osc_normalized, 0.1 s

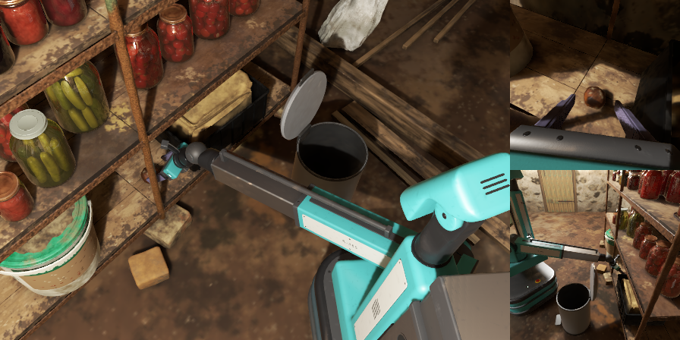R 650 740 208, 30 56 -77, 88 -47 0, 94. Camera -381 533 1760, 54 -8 -84, -8 -100 4

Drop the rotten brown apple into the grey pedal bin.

[0.033, 0.045, -0.066, -0.004, 0.016, 0.021, -0.47]
